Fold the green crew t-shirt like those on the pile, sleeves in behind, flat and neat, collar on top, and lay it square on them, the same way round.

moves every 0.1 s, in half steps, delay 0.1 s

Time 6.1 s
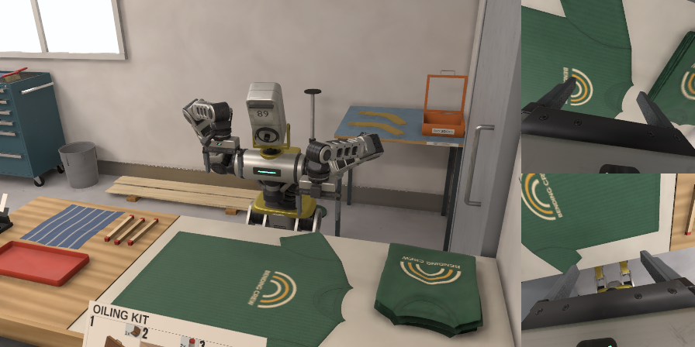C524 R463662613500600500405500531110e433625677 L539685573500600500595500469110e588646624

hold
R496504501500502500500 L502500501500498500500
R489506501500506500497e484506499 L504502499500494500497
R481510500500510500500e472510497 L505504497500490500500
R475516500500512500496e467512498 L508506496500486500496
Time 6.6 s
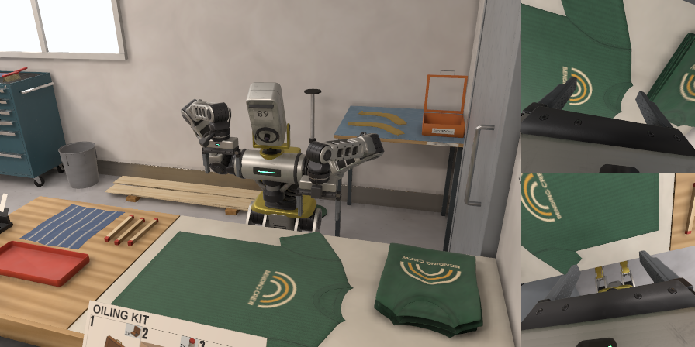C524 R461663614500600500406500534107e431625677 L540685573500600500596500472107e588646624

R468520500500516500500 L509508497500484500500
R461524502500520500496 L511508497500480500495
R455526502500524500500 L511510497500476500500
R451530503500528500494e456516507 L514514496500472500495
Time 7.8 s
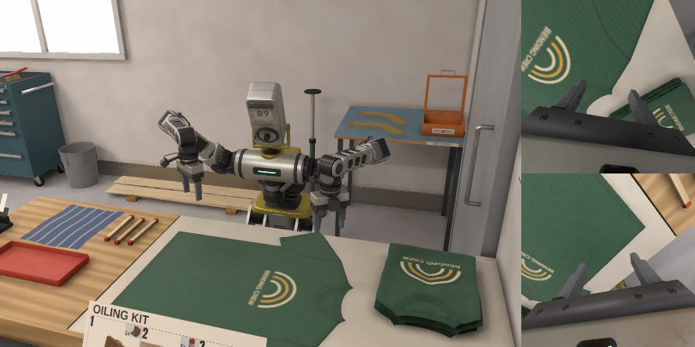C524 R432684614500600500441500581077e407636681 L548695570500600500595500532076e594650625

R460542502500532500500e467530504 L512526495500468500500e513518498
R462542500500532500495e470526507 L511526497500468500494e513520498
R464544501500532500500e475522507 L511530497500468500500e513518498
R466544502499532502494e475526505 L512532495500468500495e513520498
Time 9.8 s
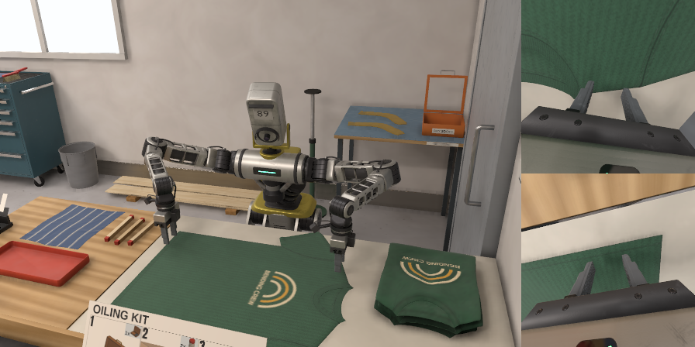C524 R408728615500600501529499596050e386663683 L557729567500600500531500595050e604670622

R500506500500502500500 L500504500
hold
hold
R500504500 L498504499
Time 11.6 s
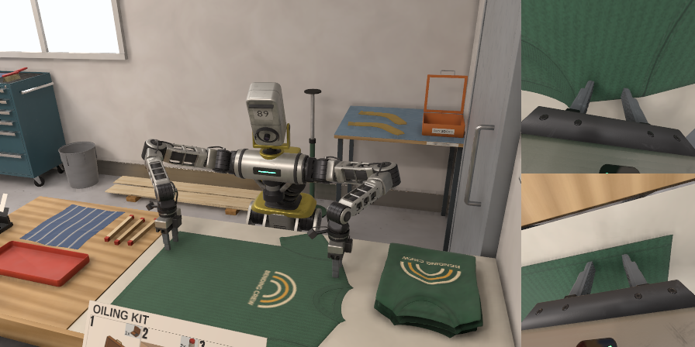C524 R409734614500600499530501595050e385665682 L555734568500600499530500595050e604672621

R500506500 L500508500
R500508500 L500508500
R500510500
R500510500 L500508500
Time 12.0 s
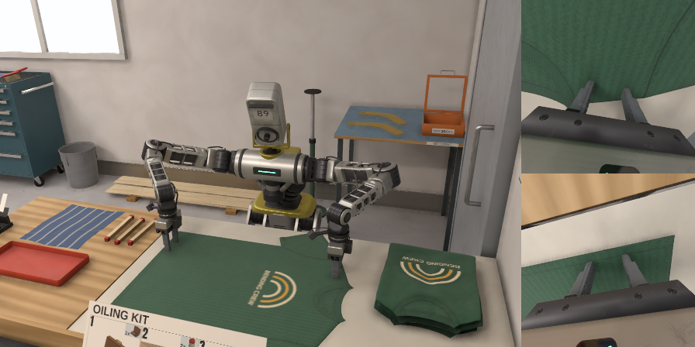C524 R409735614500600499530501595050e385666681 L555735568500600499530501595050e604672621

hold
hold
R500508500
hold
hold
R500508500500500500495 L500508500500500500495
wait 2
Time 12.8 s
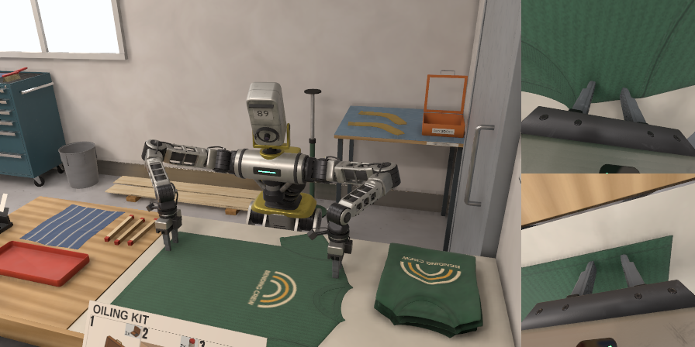C524 R409735614500600499530501595045e385666681 L555735568500600499530501595045e604673621

R500506500
R500506500500500500495 L500508500500500500495
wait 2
R500508500
R500508500500500500495 L502508501500500500495
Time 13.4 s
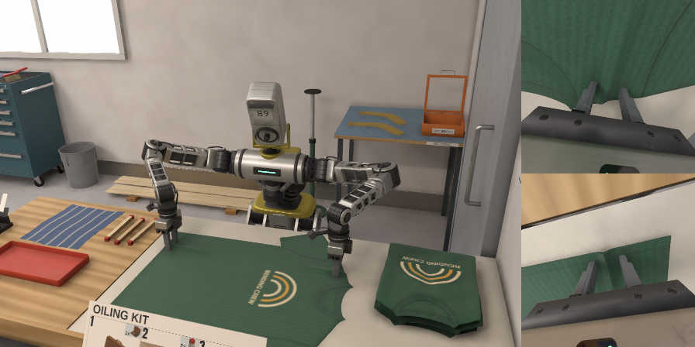C524 R409735614500600499530501595040e385666681 L555735568500600499530501595041e604673621

hold
R500508500500500500497 L500508500503500499497
hold
R498506499502500501497 L500508500500500500497
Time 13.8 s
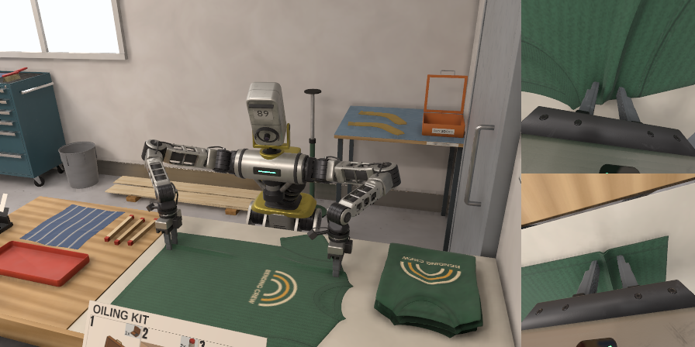C524 R409735614500600499530501595033e385666682 L555735568500600499530501595033e604673621

hold
R500508500500500500495 L502506501500500500495
hold
L502508501501500498497
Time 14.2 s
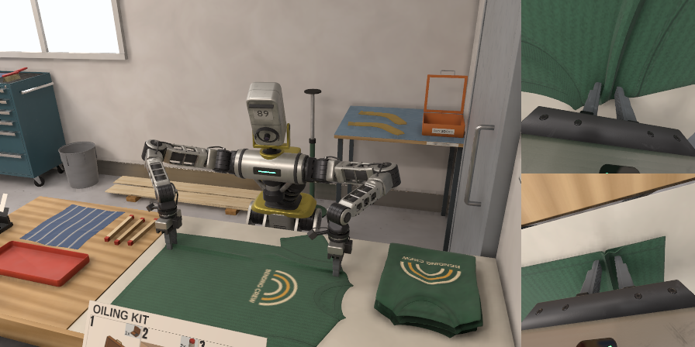C524 R409735614500600499530501595026e385666681 L555735568499600499530501595026e604673621

hold
R500508500500500500495 L502508501503500499497
hold
R498508499502500501497
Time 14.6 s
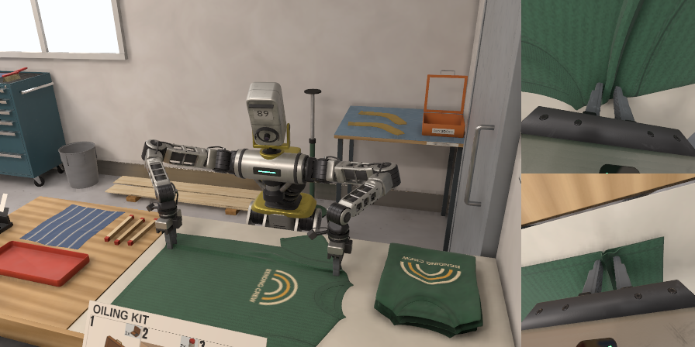C524 R409735614500600499530501595021e385666681 L555735568500600499530501595020e604673621

L501508498500500500500
R500510500500500500497 L501506498500500500495
hold
L502508501501500498497
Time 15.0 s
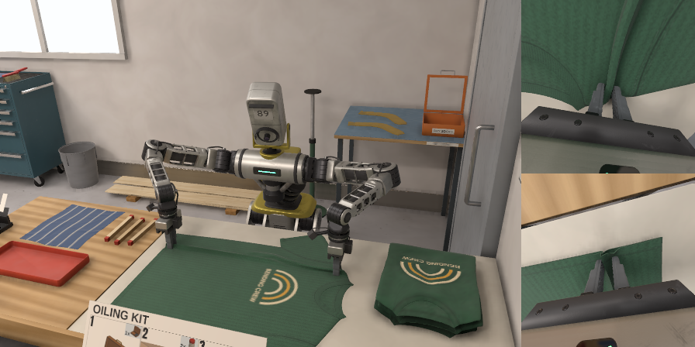C524 R409735614500600499530501595017e385666681 L555735568499600499531501595016e604673621

R499508502
R499508502503500499494 L502506501501500498497
hold
R498508499500500500496 L502508501502500501496
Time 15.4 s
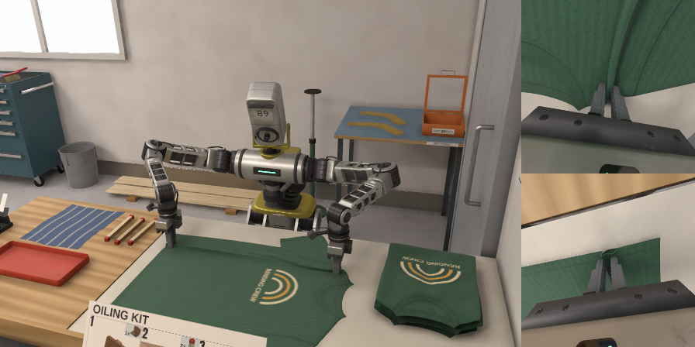C524 R409735614500600499530501595012e385666681 L555735568500600499531501595011e604673621

hold
hold
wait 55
R500504500 L502504501
R498500499 L502500501
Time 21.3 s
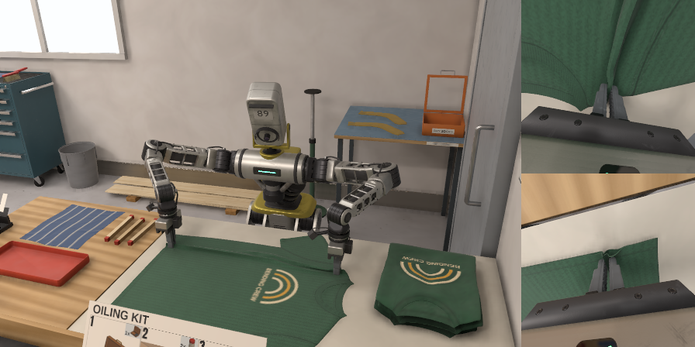C524 R409735614500600499530501595007e385666682 L555735568499600499531501595007e604673621

R498494499502500501500 L502492501
R499486502 L502486501
R500478500 L500478500501498498500
R500474500 L500474500
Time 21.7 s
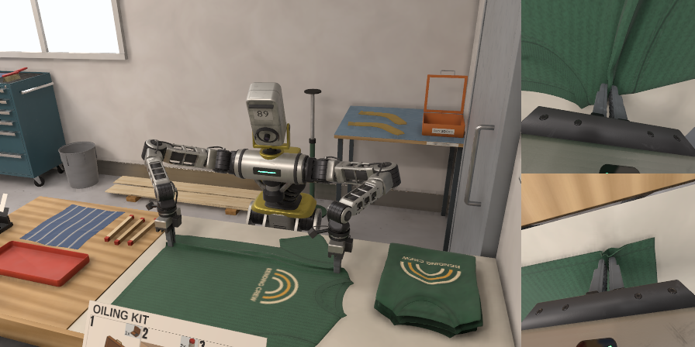C524 R409733615500600500530500595006e385666682 L555733568500600500531500595006e604672621

R498468499502502501500 L500470500
R497464501 L503466499501500498495
R498462499500500500500 L501462498
R498462499 L499458497498500499500
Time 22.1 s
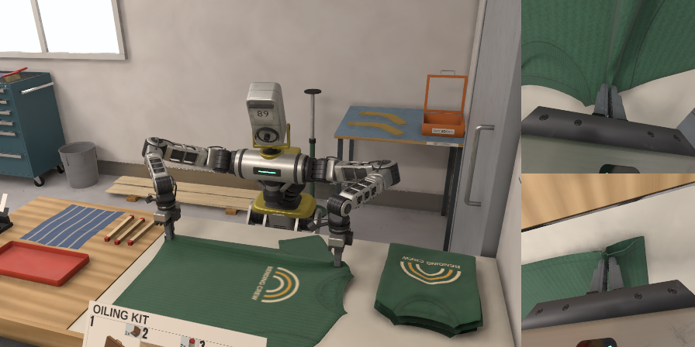C524 R408726615500600501531500595006e386663682 L556726568501600500530499595004e604670621

R497458497497500501500 L499458496497500501500
R497458495497500501500 L499458496497500501500
R498460493496500501500 L498458493496500501500
R496458492 L499458491496500501500
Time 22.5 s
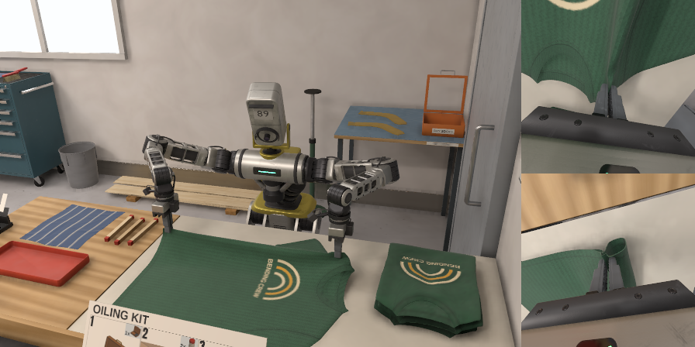C524 R408717614499600499530501595006e386661683 L555717567500600498530502595004e603668622

R497458491497500501500e511480499 L499460491
R497460491497500501500 L499460491497500501500e489480501
R497460491497500501500 L497460489496500501500
R495458490496500501500 L497458489496500501500
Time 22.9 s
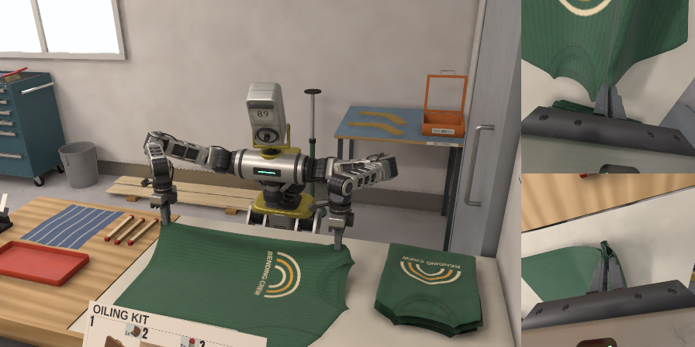C524 R407708612499600496531504595006e388658683 L555708565499600496530504595004e601665622

R495460490497500503500 L497460489
R495460490497500503500 L497460489496500501500
R497460489496500501500 L497460489496500501500
R497460489496500501500 L497460489496500501500
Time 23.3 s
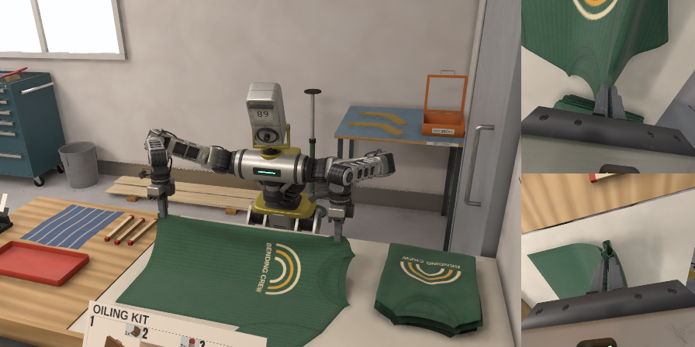C524 R406699609497600493530507595006e390655683 L554699563499600493530507595004e599661621

R495460490497500501500 L497460489496500501500
R495460488495500503500 L497460489496500501500
R495460488 L495460488496500501500
R494460487495500503500 L496460486496500501500
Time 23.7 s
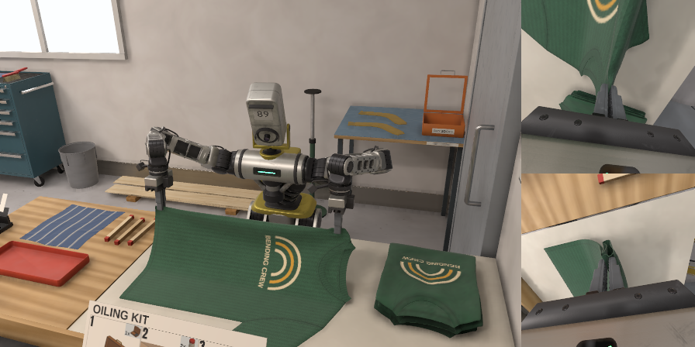C524 R406691607497599490530510595006e392652681 L554691560498600490530510595004e596658621

R494460486e517480493 L497460484496500501500
R494460486496500501500 L496460486496500501500
R496462486496500501500 L496462486496500501500
R496466486 L496466486496500501500
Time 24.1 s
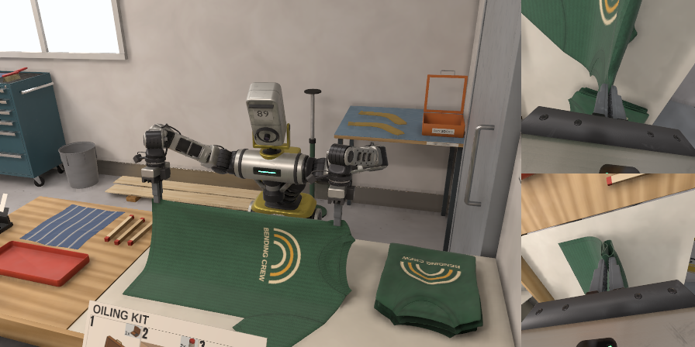C524 R404682604496599487530513594006e395649680 L553682557497599488530513595004e592655620

R495470488497500503500 L497470489496500501500
R497474491 L497474491496500501500
R497478491497500501500 L497478491
R498484493 L499482491497500501500
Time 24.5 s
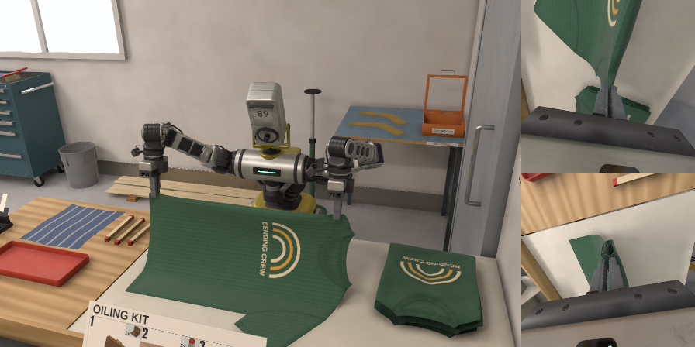C524 R404676602495599485530516594006e398647677 L552676555496599485530516594004e588652619

R497490495 L500488494
R499492497497500501500 L499492496
R499496497 L499496497
R498498499
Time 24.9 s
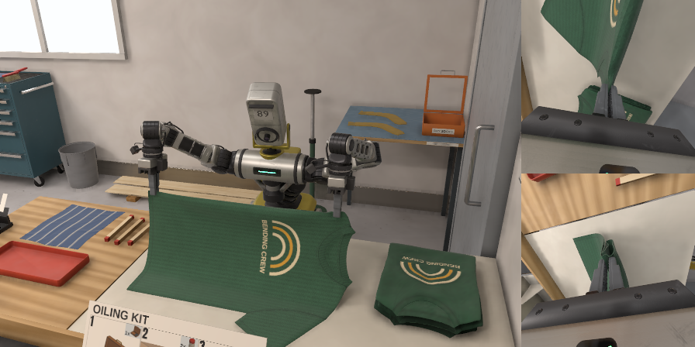C524 R403674600495599484530517594006e400646676 L551674553495599484530516594004e586651619

hold
hold
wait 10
Le503492505
hold
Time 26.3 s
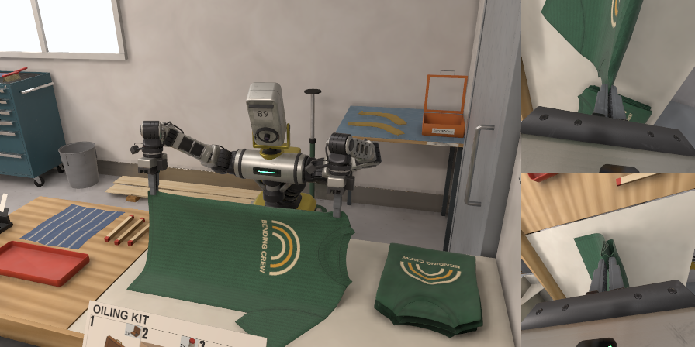C524 R403674600495599484530517594006e400646676 L551674553495599484530516594004e586651619

R500502500e495488503 L500500500e510490503
Re492484506 Le515488500
Re488480505 Le516484501
Re487480506 Le516484501
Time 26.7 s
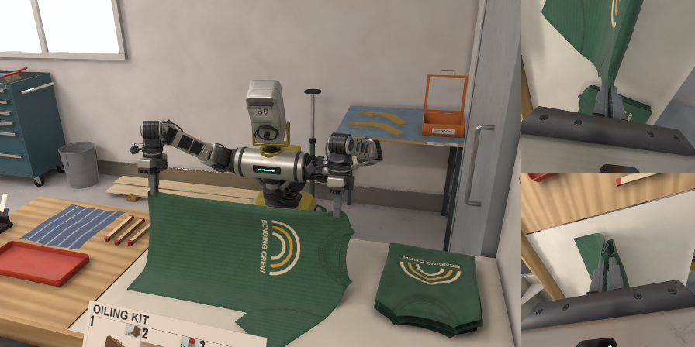C524 R403674600494599484530517594006e399644677 L551674553496599484530517594004e587648619

Re487478506 L500502500e516480501
Re486476506 Le518478502
Re486474506 Le519476500
Re486472504 Le517474499
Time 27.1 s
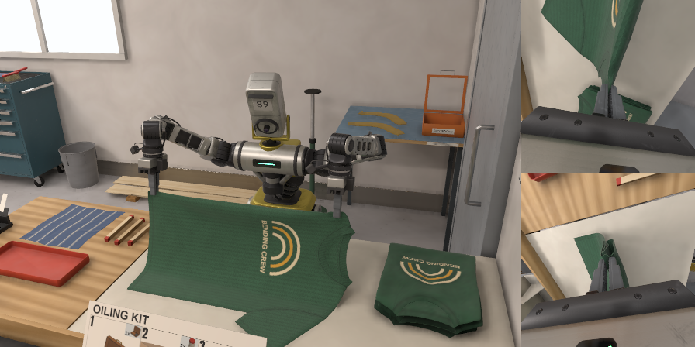C524 R403674600494599484530517594006e396639678 L551674553496599484530516594004e590644619

Re488472505 Le516474501
Re488472505 Le515474500
Re489472503 Le515476500
Re489472503 Le513474500
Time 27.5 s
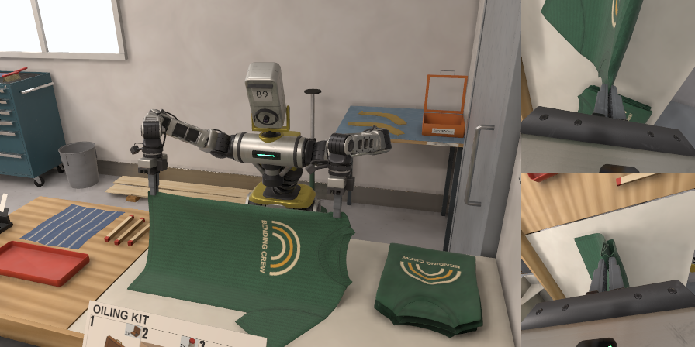C524 R403674600494599484530517594006e393633679 L551674553496599484530517594004e594639619

Re491472503 L500498500e513474500
Re491474501 Le511476499
Re494478500 Le508478501
Re494480500 Le506480500
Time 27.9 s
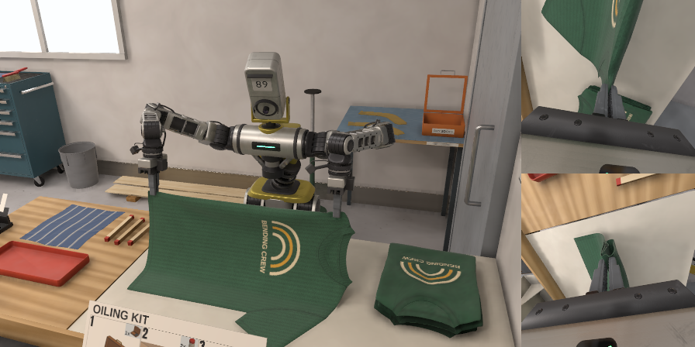C524 R403674600494599484530517594006e391627679 L551674553496599484530516594004e596633619

R500498500e496482501 Le506484500
Re496486501 L500498500e504486499
L502498501e504490501
hold
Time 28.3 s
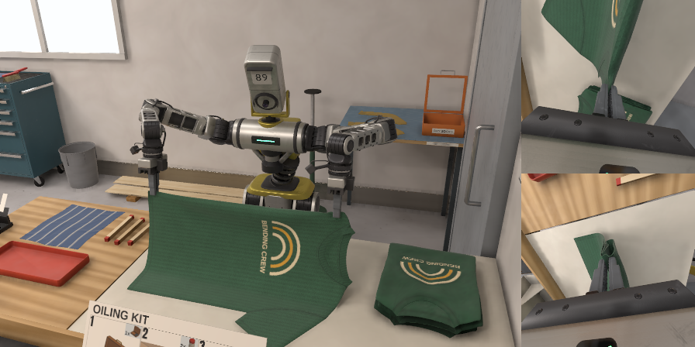C524 R403674600495599484530517594006e390623679 L551674553495599484530516594004e597630619

R499498502
hold
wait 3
R499500502 L501500503
R501502504 L501502504
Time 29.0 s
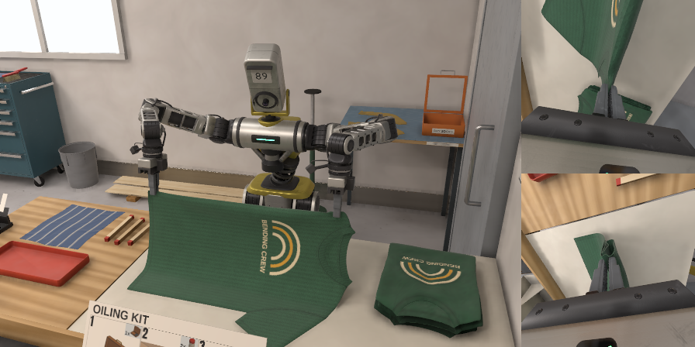C524 R403674600495599484530517594006e390623680 L552674554495599484530516594004e598629619

R502506507 L502506507
R503508509 L503508509
R505510512 L505510512
R505512516 L504512514
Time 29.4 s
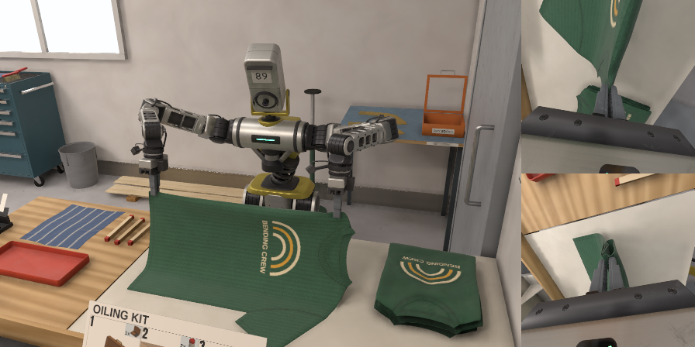C524 R404675602495599484530517594006e389623681 L552675555496599484530516594004e599630620

R505514518 L505516516
R505518518 L507518519498500499500
R506520521 L508520521
R509522524 L509522524
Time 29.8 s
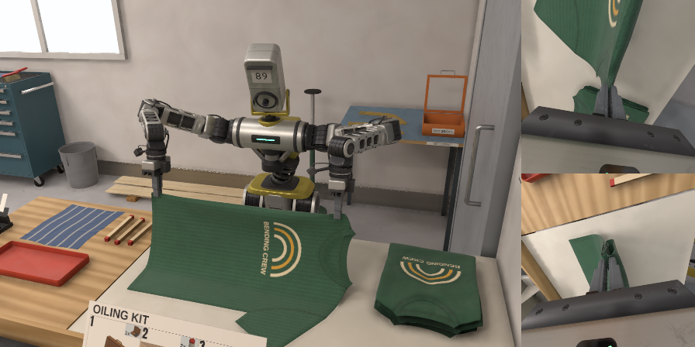C524 R405678605494599484530517594006e387624683 L553678558496599484530517594004e602632622

R508524526 L508524526
R508526528 L508526526
R510528528 L510526528499500502500
R510528528 L510528528
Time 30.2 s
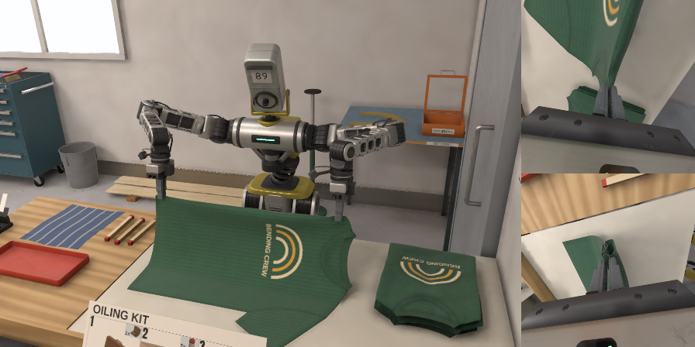C524 R407683611495599484530517594006e385627687 L555683564496598483530517594004e607635625

R509528530e491506522 L510528528
R507528530e491506522 L510528528
R508526528e489512520 L510528528
R510528528e490512518 L510528528
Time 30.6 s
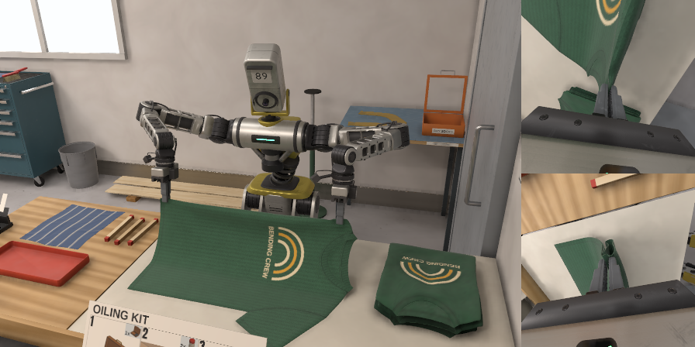C524 R409690617494599484530517594006e383629692 L557689570495598483530518594004e612639629

R510528528 L510528528
R508528528 L508528528
R508530528e488528517 L508530528
R508530528e488530517 L510530528
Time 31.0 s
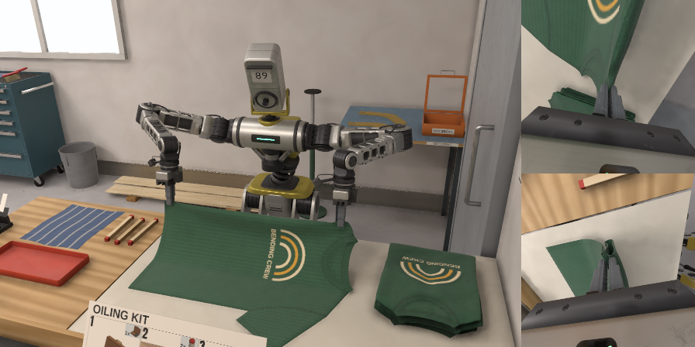C524 R411696623495599484530517594006e381631695 L558696576495598483530518594004e616642633

R508530528 L510528528
R510528528 L510528528
R510530528 L510530526
R508530526 L508530526
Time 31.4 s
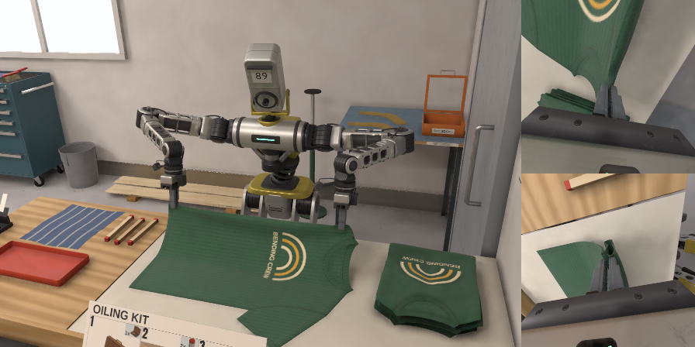C524 R413702629495599484530517594006e379637699 L560702582495598483530518594004e619647637

R508530526e490530518 L508530526
R508530528e493528517 L508530526
R506530527 L508532526
R507532523 L508532526
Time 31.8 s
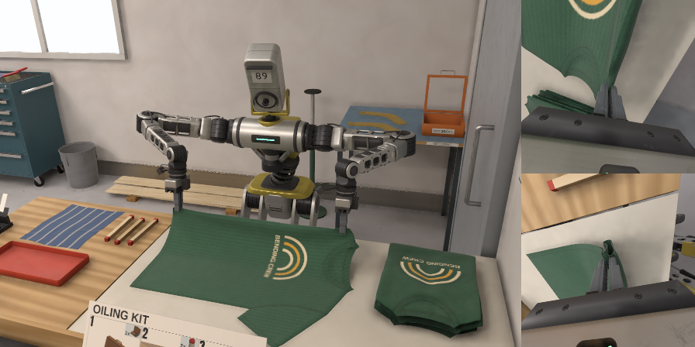C524 R414709635495599484530517594006e377642702 L562709588495598483530518594004e622651641

R507534523 L509532524
R507534523 L507534523
R508534526e496526513 L507534523
R508532526 L509534524
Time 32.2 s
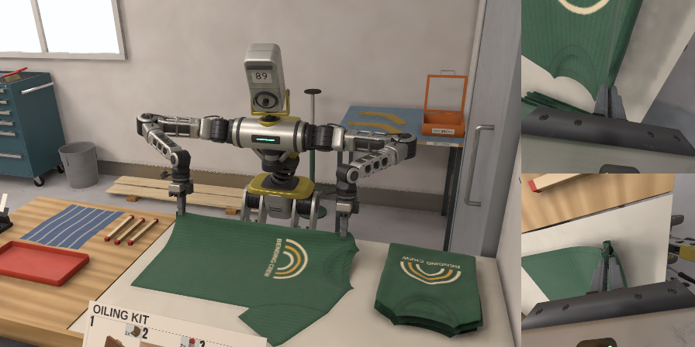C524 R416716640495599484530517594006e376645705 L564716593495598483530518594004e624654645

R507532525 L508532526
R507532525 L508532526
R508530526 L508528526
R508526526e496520518 L508526526
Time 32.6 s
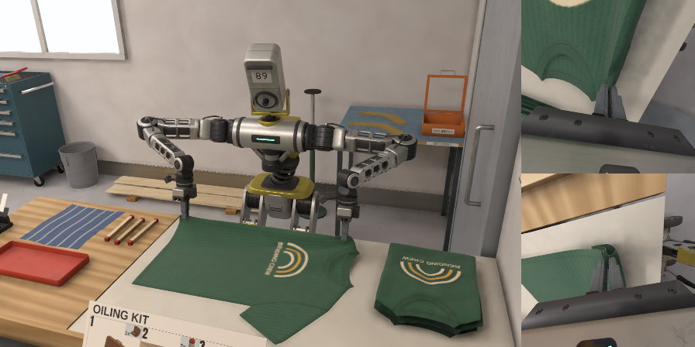C524 R418723645495599484530517594006e376649707 L566723598495598483530518594004e626657650

R508522526 L508524526
R507520525 L508520526e508502520
R507518523 L509516524e505498518
R507514523 L507514523
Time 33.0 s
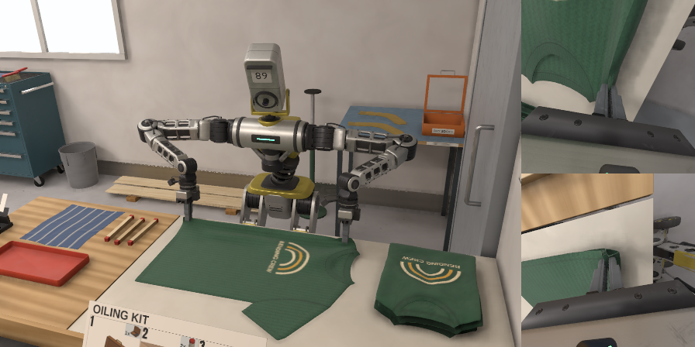C524 R419728651495599484530517594006e376653710 L567728604495598483530518594004e627659655

R508510521 L507510519
R506510521 L507510519
R503508516 L506508514
R505506512e500510515 L505506512
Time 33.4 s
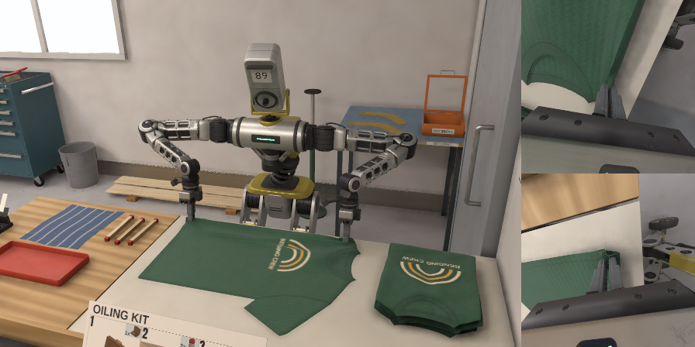C524 R421731655495599484530517594006e376654713 L569731608495598483530518594004e628659659

R503506509 L503506509e501502509
R500504506e503504509 L502504507
hold
hold
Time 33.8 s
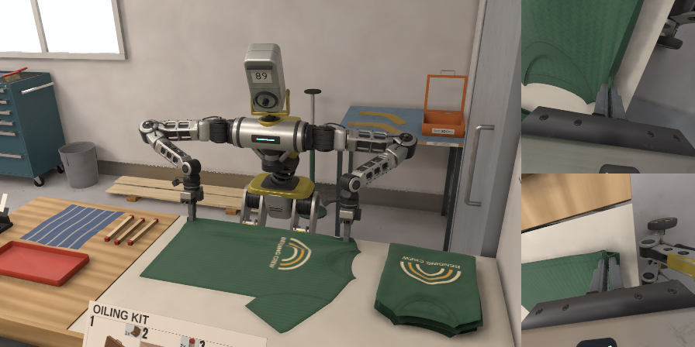C524 R422732657495599484530517594006e376655715 L569732610495598483530518594004e629659661

R500500500500500500500
hold
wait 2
R501496498 L501496498
R499492496 L499494496
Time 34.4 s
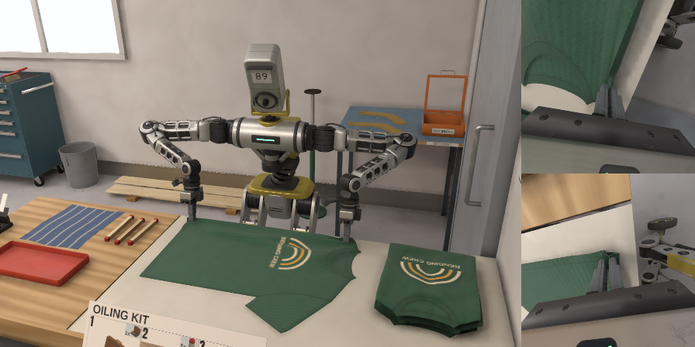C524 R421732657495599484530517594006e376656715 L569732610495598483530518594004e629660661

R497488491497500501500 L497490491
R495486488 L495486488497500501500
R494482486496500501500 L497480484496500501500
R493478481496500501500 L495476482496500501500
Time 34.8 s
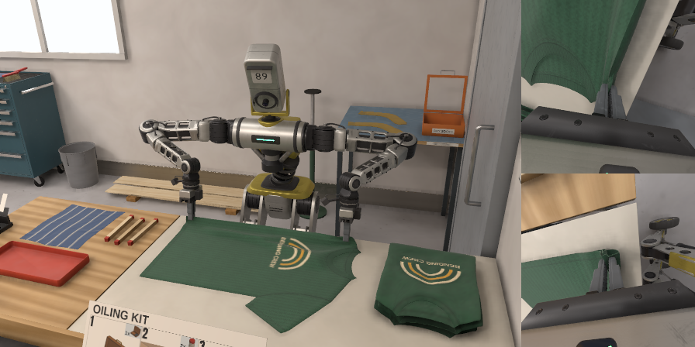C524 R421729655494598482530518594006e376655715 L569729608494598482530519594004e629660660

R492474479495500503500 L492474479496500501500
R493472477495500503500 L491472476496500501500
R493470475495500503500 L493470475495500503500
R493470475496500501500 L493470475495500503500
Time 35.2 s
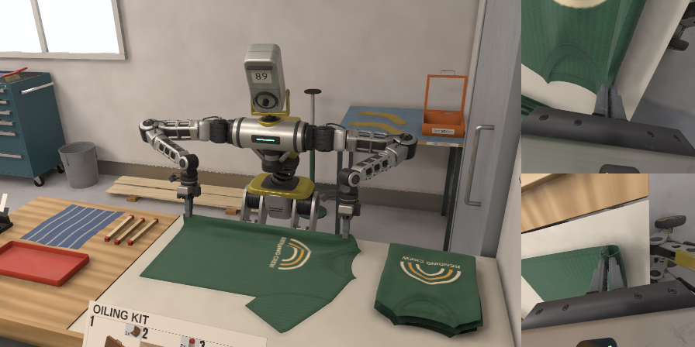C524 R419724651493597479530522593006e376654715 L567723604494598479530522593004e628659658

R492470474493500502500 L493470475495500503500
R491470476493500502500 L492470474493500502500
R492470474491500503500 L492470474489500503500
R492470472486500504500 L492470472486500504500
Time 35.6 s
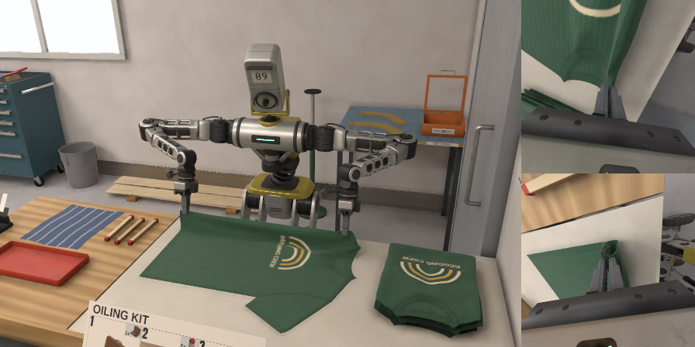C524 R418717645492596474529527592006e376653714 L566717598492596475529527592004e628658656

R492468472484500505500 L492470474484500505500
R492468474486500506500 L492468472484500505500
R490468474486500506500 L492468472484500505500
R490468472484500505500 L492468472484500505500
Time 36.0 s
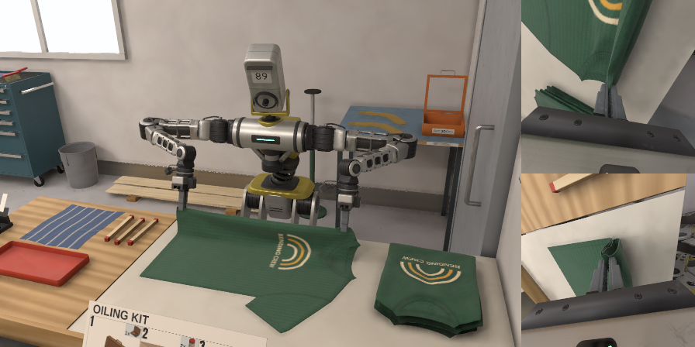C524 R416710640488593464528538588006e376652714 L564710592488592464528538588004e628658656

R492470474484500505500 L492468474484500505500
R492468474484500505500 L492468474484500503500
R490468474484500505500 L490468472484500503500
R490468474484500505500 L492470474484500505500
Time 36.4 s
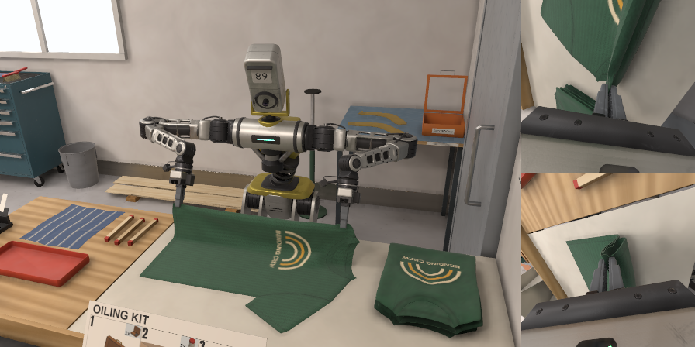C524 R414704634485587453526549583006e376651715 L562703587486587453527549583004e628658656

R491472476486500504500 L493472477486500506500
R494474479488500505500 L494472479488500505500
R495478482491500503500 L493476481489500503500
R496482486491500503500 L495482484491500503500
